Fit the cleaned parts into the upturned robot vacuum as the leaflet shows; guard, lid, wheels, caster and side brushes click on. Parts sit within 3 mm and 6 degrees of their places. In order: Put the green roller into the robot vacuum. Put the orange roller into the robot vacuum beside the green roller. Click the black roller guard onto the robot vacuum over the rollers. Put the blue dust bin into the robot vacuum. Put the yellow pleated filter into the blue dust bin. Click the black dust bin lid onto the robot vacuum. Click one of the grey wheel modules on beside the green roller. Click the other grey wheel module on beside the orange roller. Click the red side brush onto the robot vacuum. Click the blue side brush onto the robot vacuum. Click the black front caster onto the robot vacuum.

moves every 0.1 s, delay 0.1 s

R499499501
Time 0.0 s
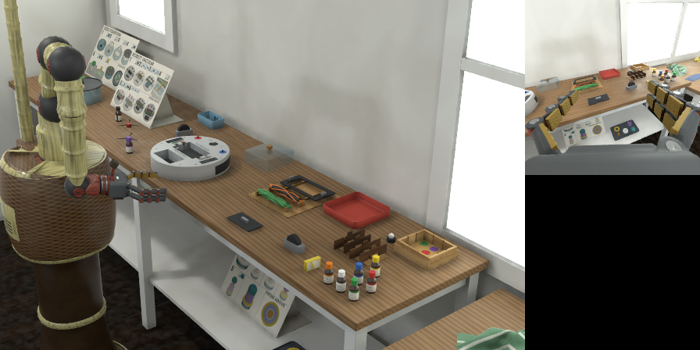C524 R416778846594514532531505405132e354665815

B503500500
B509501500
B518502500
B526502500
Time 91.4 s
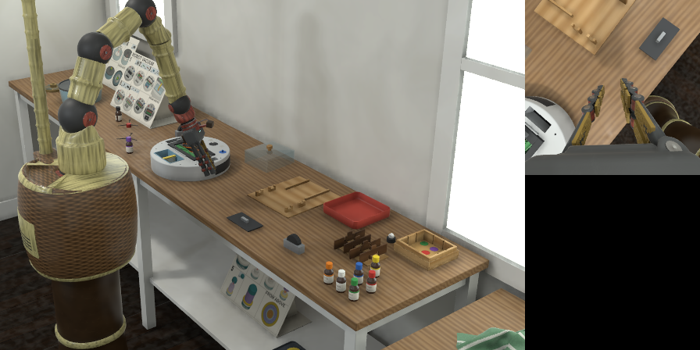C524 R453810939534594490471501404034e399649916

R528505458503516508500
R528506458504516508500
R527507458504516508500
R528508458504516508500
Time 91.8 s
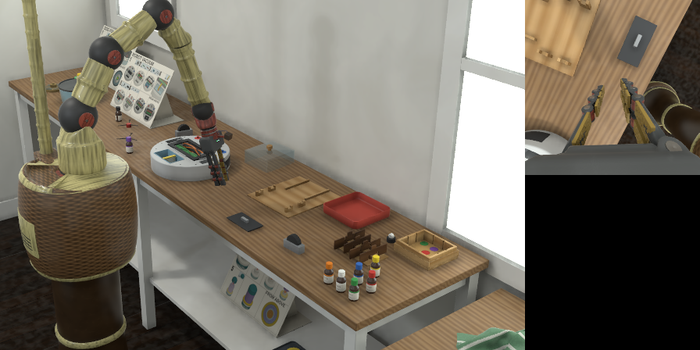C524 R466814922519598489449500414034e414650906

R528509458505516508500
R528511458506516507500
R528512458506516506500
R526511461506515506500
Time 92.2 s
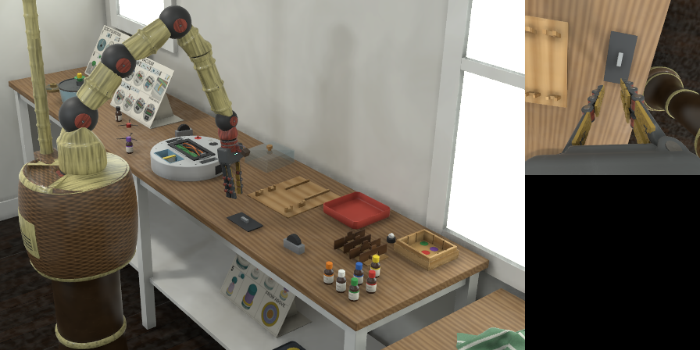C524 R477819907507600494432500427034e429655892

R523509467505513505500
R516506476504509503500
R509503485502506502500
R503500493
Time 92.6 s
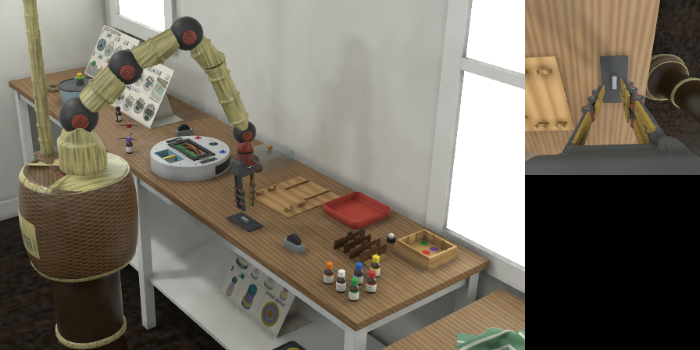C524 R484822896500600500421500438034e436660882

hold
R499498501500500499500
hold
hold
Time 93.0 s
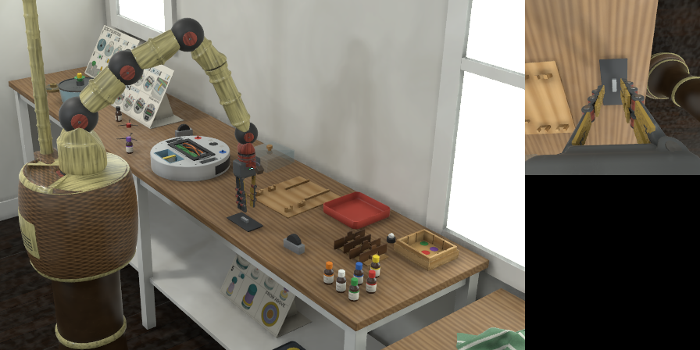C524 R485822896500600500421500439034e436660882

hold
hold
R498499501
R497499501
R497499501
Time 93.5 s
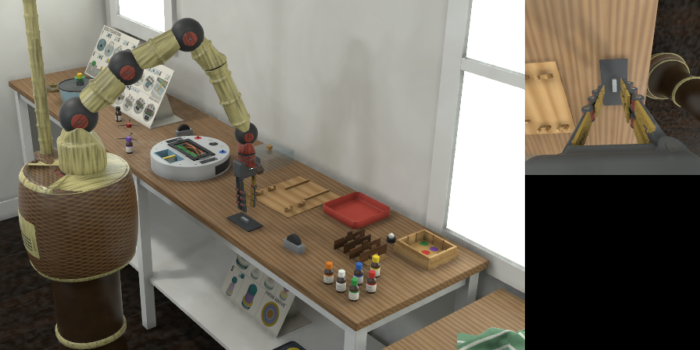C524 R485822896500600500421500439034e436660882

hold
hold
R498503501
R496509502
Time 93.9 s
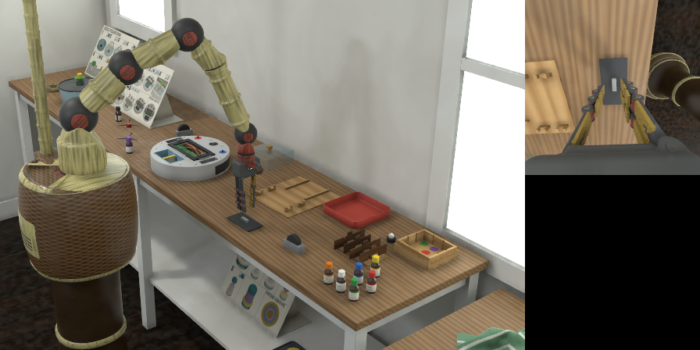C524 R485823896500600500421500439034e436661883

R494517503
R493522503
R494523503
R495520502
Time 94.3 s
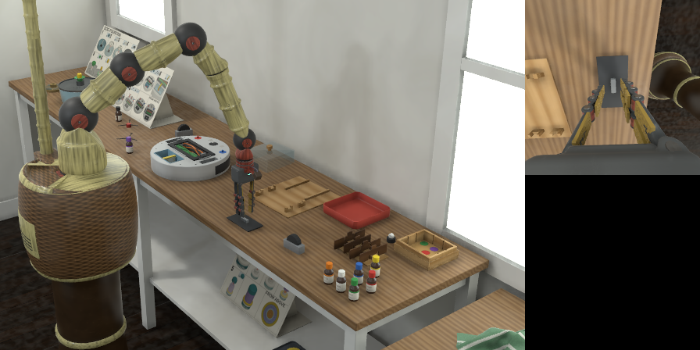C524 R483831897500600500421500439034e440668885

R498512501
R498506500
hold
R498500500
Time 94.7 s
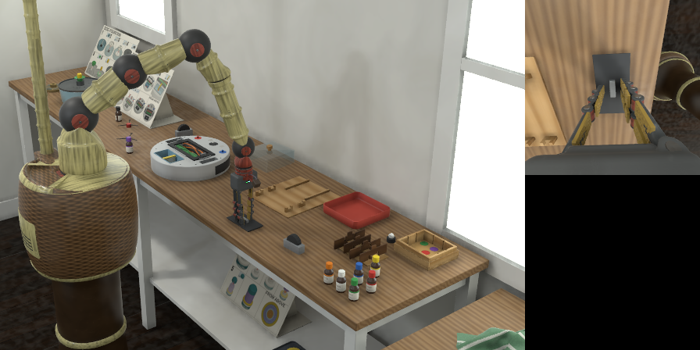C524 R482836898500600500421500439034e441671885

hold
hold
R499499499
R499498499500500500466
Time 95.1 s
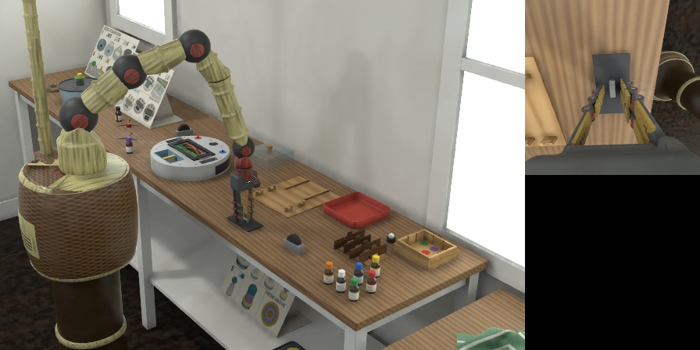C524 R482836897500600500421500439034e441671885

hold
hold
hold
hold
hold
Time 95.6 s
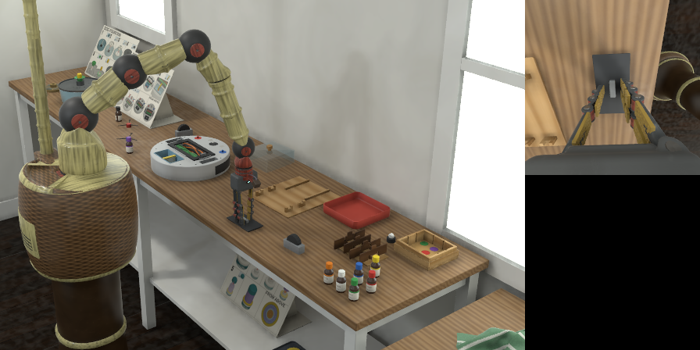C524 R482836897500600500421500439030e441671885

hold
hold
hold
hold
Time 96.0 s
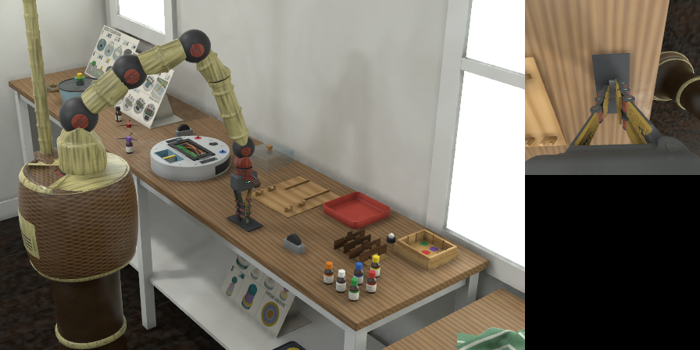C524 R482836897500600500421500439011e441671885

hold
hold
R499494500
R498489500
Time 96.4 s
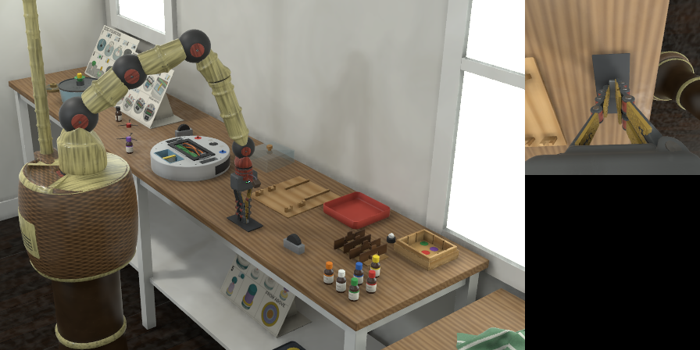C524 R482835897500600500421500439011e441670885

R495482505
R490477511
R485473520
R479472528
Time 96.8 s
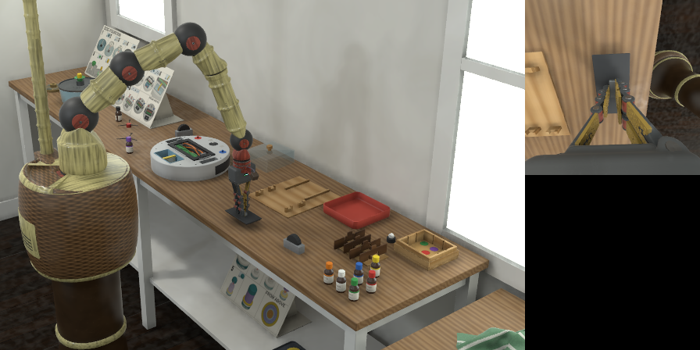C524 R478826903500600500421500439011e436662887

R476472535
R474473538
R472476540
R471479540
